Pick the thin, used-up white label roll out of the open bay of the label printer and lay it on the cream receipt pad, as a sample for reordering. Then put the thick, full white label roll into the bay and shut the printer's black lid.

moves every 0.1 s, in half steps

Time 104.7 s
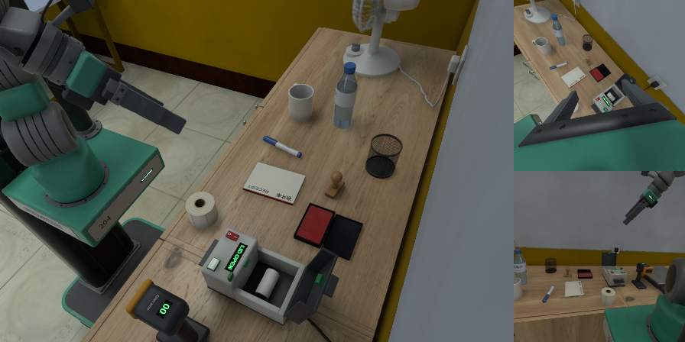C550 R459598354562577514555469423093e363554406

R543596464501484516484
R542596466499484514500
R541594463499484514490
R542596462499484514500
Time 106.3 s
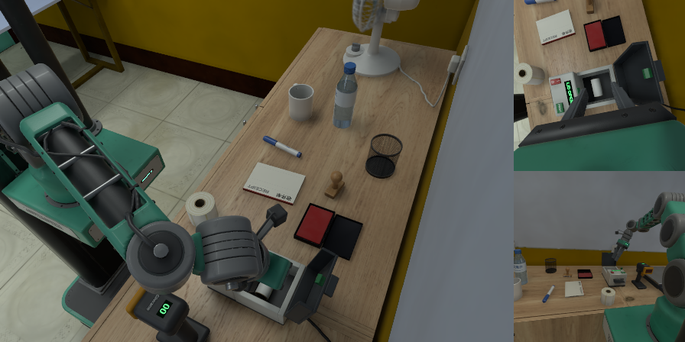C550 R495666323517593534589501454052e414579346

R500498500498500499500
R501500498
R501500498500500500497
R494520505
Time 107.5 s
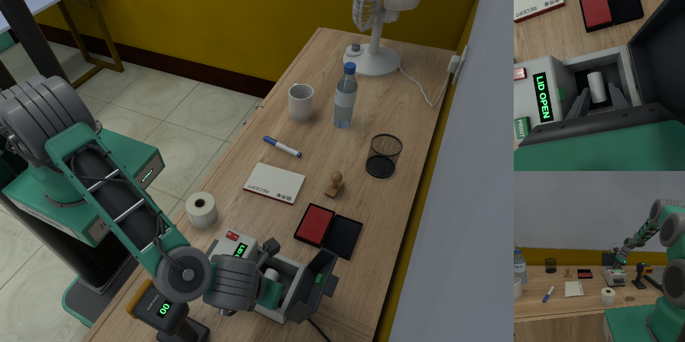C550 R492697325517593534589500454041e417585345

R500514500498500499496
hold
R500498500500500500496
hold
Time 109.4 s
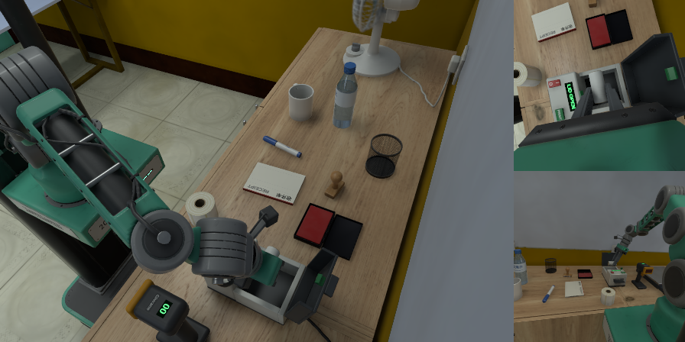C550 R492672328518593533588499452028e412576350

R503464564502514501500
R505488585502518501500
R505504600500522500500
R507508603500524500500
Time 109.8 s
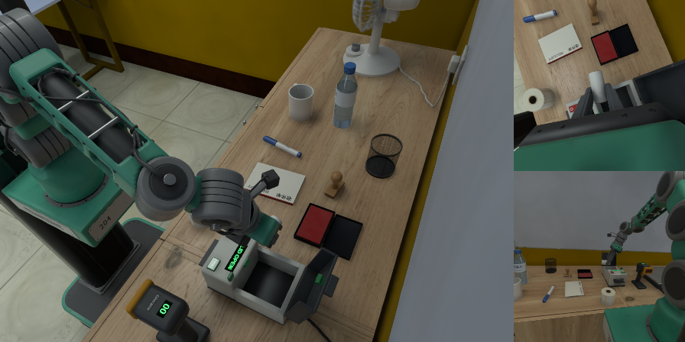C550 R493670346523593530580500441028e408567361

R506512605500524500500
R506514605500522500500
R506516605500522500500
R505518602500522500500
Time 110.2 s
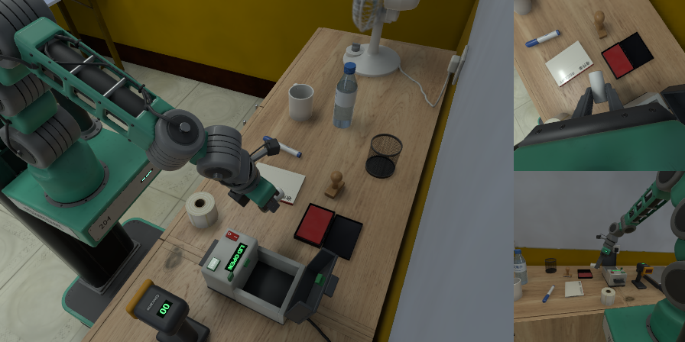C550 R495674368527593526569500428028e403562373

R506524601500524500500
R506530598500522500500
R506538595501522498500
R505544592501520498500
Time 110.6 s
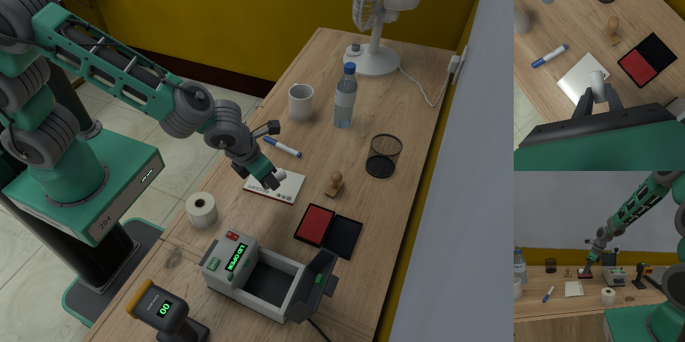C550 R496681389531593521556500417028e402561382

R504550594500520500500
R504548587500520500500
R503532554
R502510518501504498500
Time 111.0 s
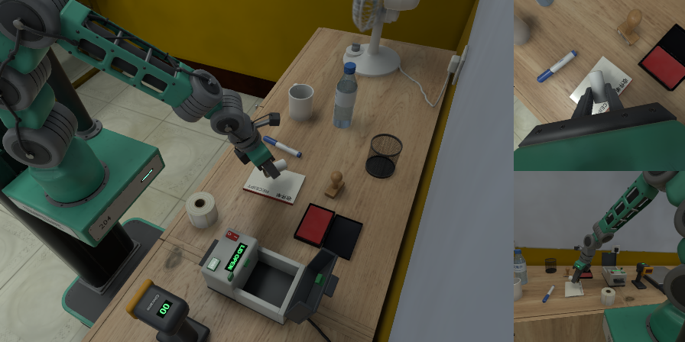C550 R497689403533593517547499412028e406563388

hold
hold
R496530499500500500490
R494556498
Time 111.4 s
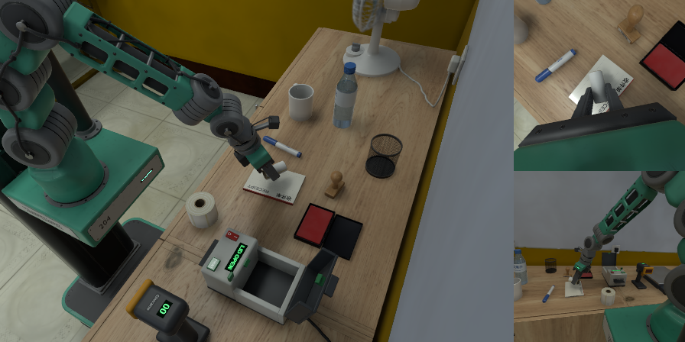C550 R496693403533593517547500412028e407563388

R496556499
R498532499500500500522
R498514499
hold
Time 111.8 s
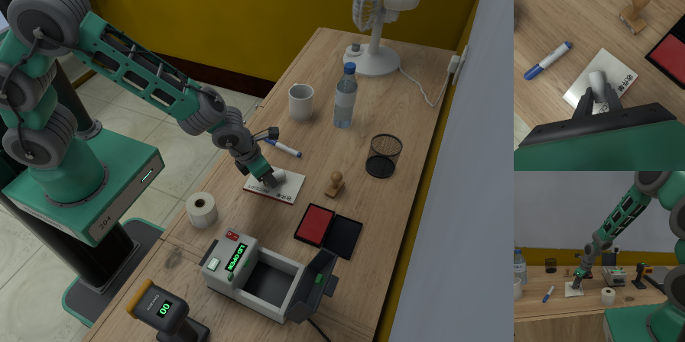C550 R496699403533593517547500412027e412567388

hold
hold
hold
hold
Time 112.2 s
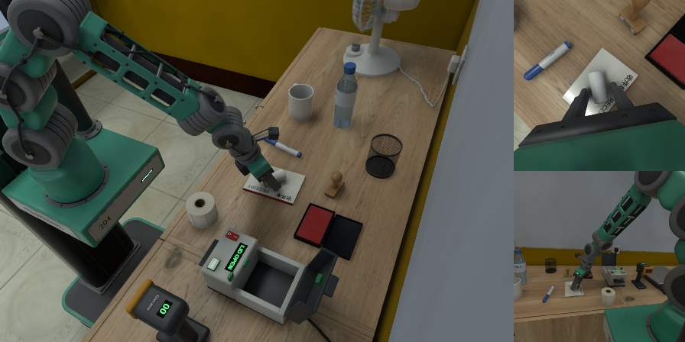C550 R496699403533593517547500412050e412567388

hold
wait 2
R485462494504498495513
R467426484507496490520
R445424470509494484500
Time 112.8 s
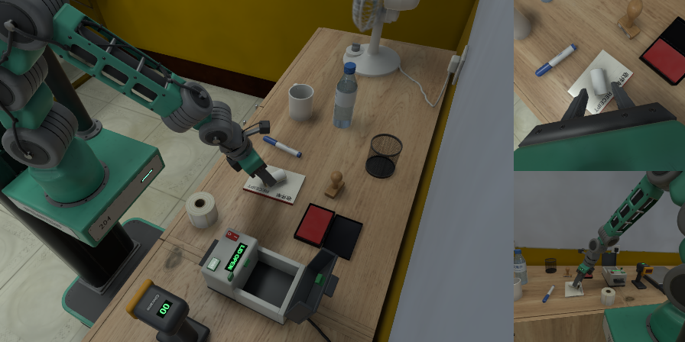C550 R492689401537590521548500412057e404562387

R432446461513492482524
R421464456515492479500
R415470451516490477513
R412480451518490476500e450492484
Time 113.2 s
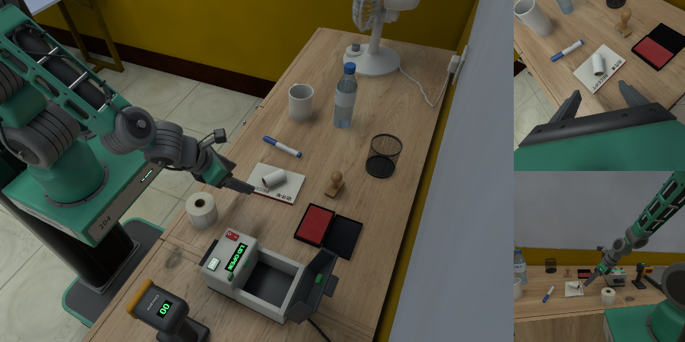C550 R475681391549581532554501416084e386557383

R413488453518490476508e469500478
R412498451518492476500e485512467
R412504451518492476508
R412508451518490476500
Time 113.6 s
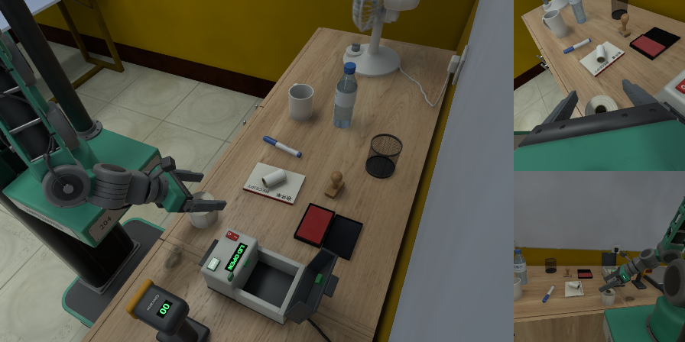C550 R456681381560566545559501419100e381559377

R419510454516490477500
R449506471512494484500
hold
hold
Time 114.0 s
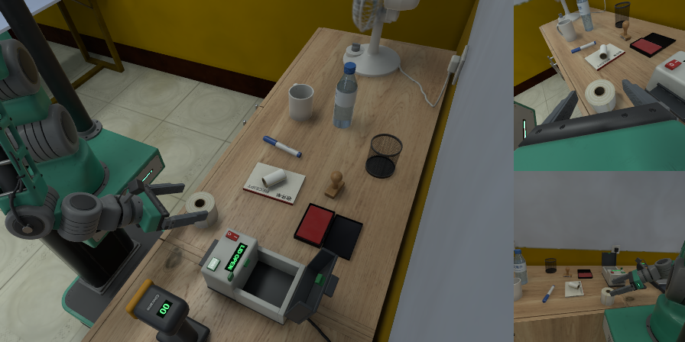C550 R447682376565557551562500422100e380564363

R499502502
R499508502
R510536510
R520566520500500500480
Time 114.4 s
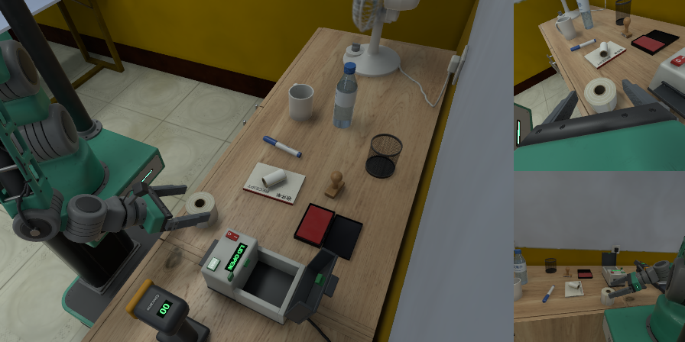C550 R449687378564557551562500422100e381565360

R522574521
R517560517
R510534510
hold
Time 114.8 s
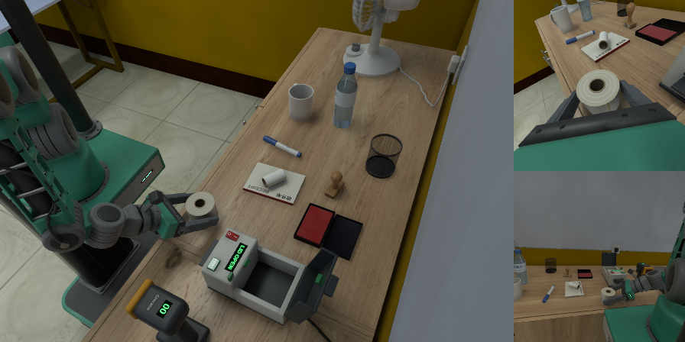C550 R452698381564557551562500422084e389574350

hold
R501500498499502502460
R501502498500500500460
R500502500500500500490
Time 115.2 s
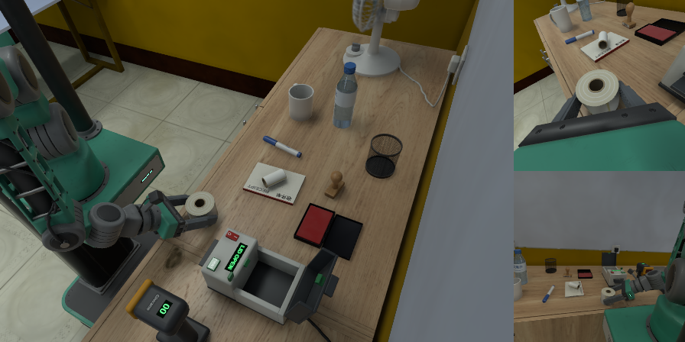C550 R452697380564557551562500422076e389574350

R500500500500500500490
R500502500500500500490
Re499500509
hold
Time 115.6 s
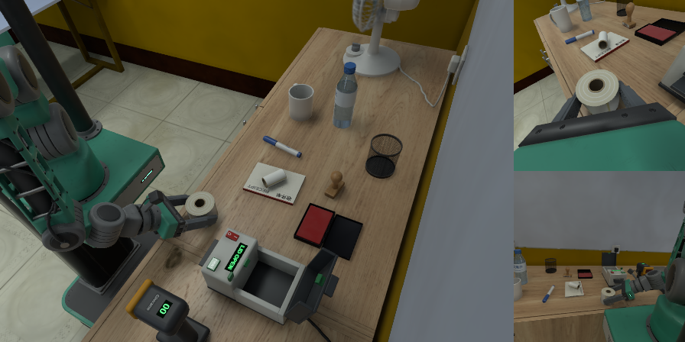C550 R452697380564557551562500422075e389574351

hold
hold
hold
R503494500491500513500
R504488501480500525500
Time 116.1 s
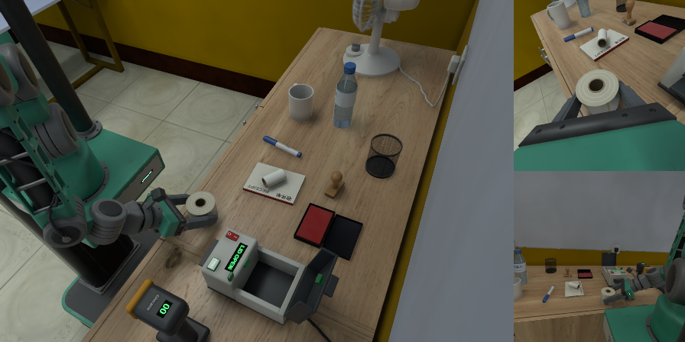C550 R452697380561563548562500421075e389572354

R506486502475500531500
R507486500476500530500
R507486497476500530500
R506488499475500531500
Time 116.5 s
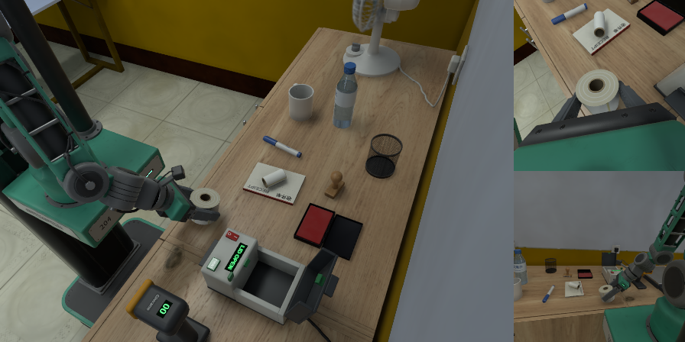C550 R453695380544583535562500421075e385560375

R504490501475500531500
R506492499476498530500
R506492499476498530500
R506494499476500530500
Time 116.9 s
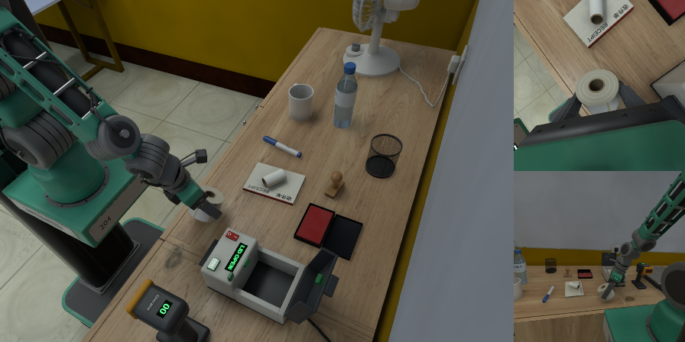C550 R455693380524595519562500422075e382557384

R506496499475500531500
R506498499476500530500
R507500500476500530500
R504502501476500530500
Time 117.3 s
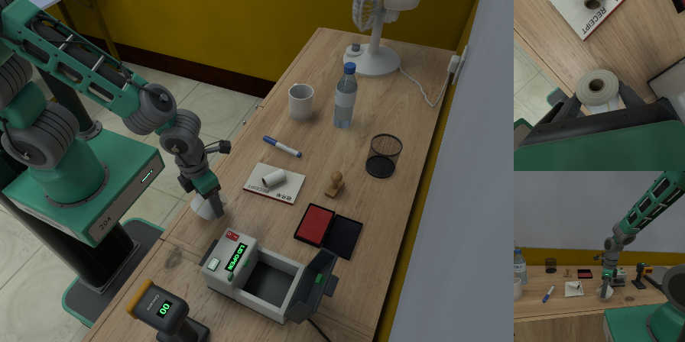C550 R456693380502600502562500421075e389558386

R506502499476500530500
R506502499475500531500
R506506499475500531500
R506508499476498530500
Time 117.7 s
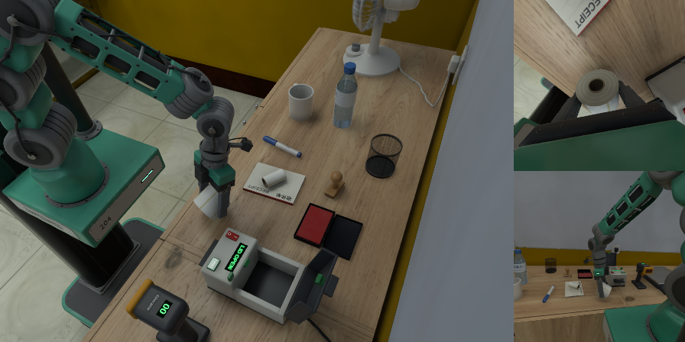C550 R457694380480597484562500421075e403562390

R504508498476498530500
R506510499475500531500
R504514501475500531500
R503516500477500528523
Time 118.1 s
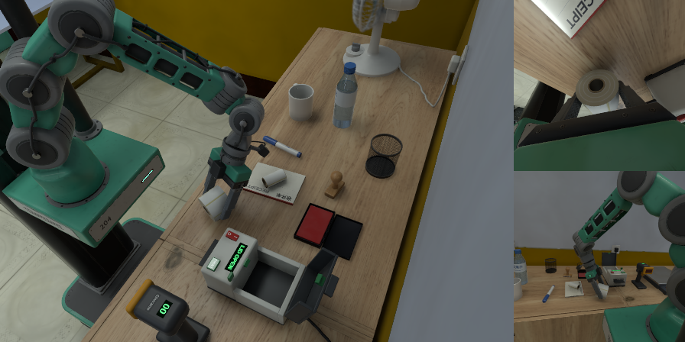C550 R458696380459586469562501421075e419572397

R500510500486500517500
R500504500
hold
hold
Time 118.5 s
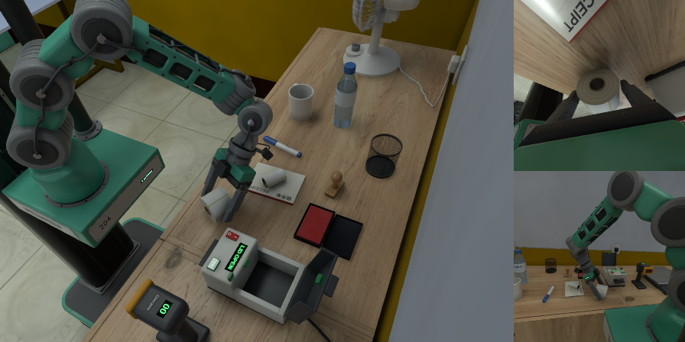C550 R458697380455582465561500421097e425577401

hold
hold
hold
R502490501499512492503
R503478502497524483506
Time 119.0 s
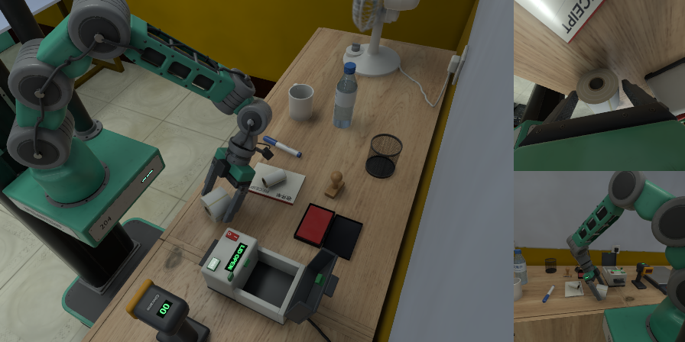C550 R458696380456584467557497418098e424577400

R503468502496530478500
R503470502496530478509
R503472502498530479500
R504474501499530477500
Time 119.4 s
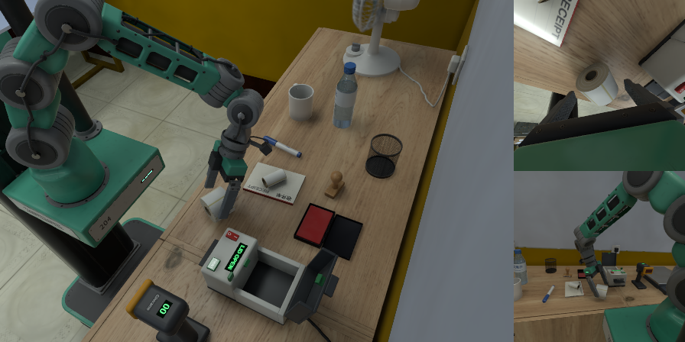C550 R459690381464589474537487408107e416569396

R504478501499530477500
R502484501498530479500
R502488501498530479500
R502492501496530478500
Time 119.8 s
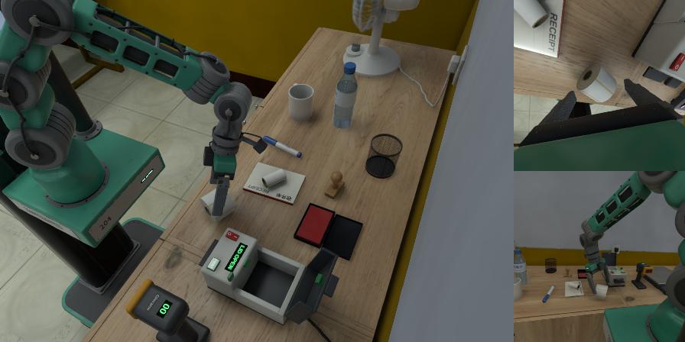C550 R460686381474594479513481403107e407564393

R500494500498530476500
R500498500499530477500
R500500500498530479500
R500500500498530479500
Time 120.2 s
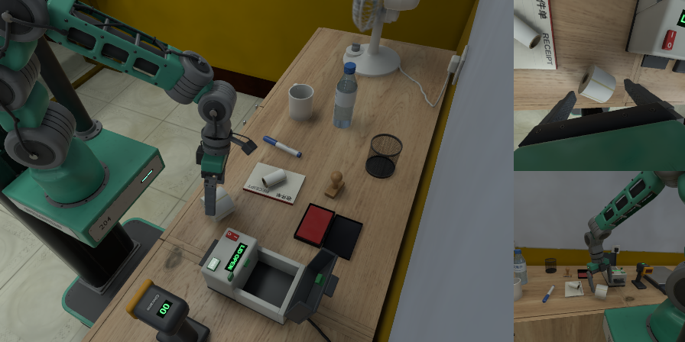C550 R460686381485597481488479403107e400561391

R502502501498530476500
R500504500498530476496
R500506500498528479500
R500506500498528479488
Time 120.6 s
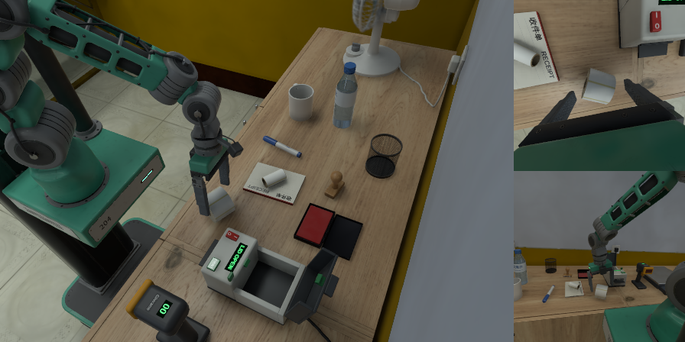C550 R460687381497598481464481409107e393559391

R500508500496530478500
R500510500496530478481
R500510500498530476500
R500510500499530477492
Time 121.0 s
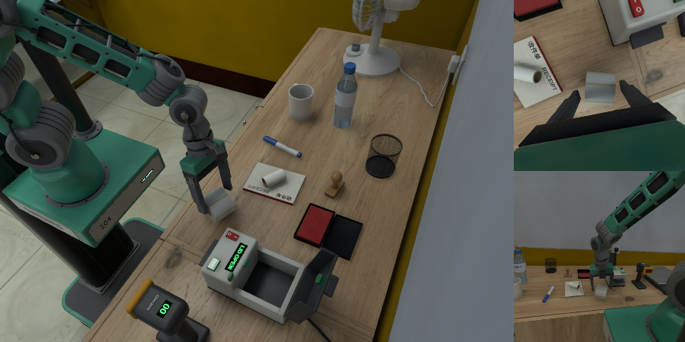C550 R460689381509597478442488420084e388559391

R498512499498528479500
R501512498496528478492
R500512500498530476500
R498510499498528479500
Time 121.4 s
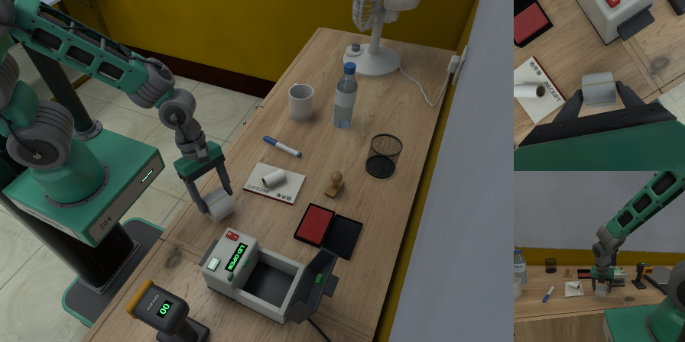C550 R460692381520594473424497435074e385559391

R500506500498516486500
R500502500499506494500
R500500500
hold
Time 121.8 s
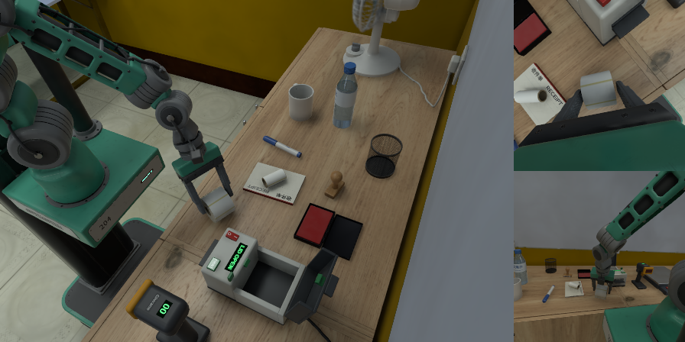C550 R460692381522593472421500438074e385559392

R500500500500500500460
R500500500500500500460
R500500500500500500460
hold
R500500500500500500460
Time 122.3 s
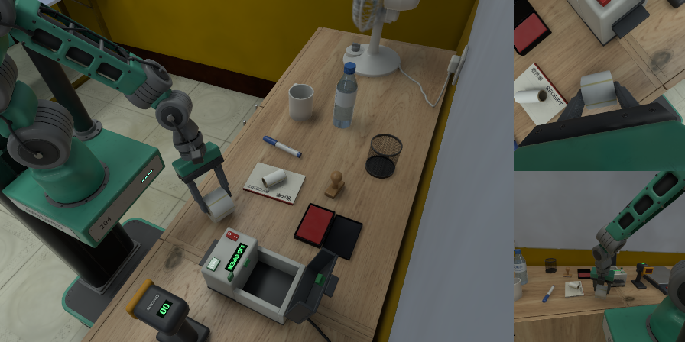C550 R460692381522593472421500439062e385559392

R500500500500500500490
R500500500500500500490
R500500500500500500490
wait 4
R504456491500496500500
R511414481498492499500
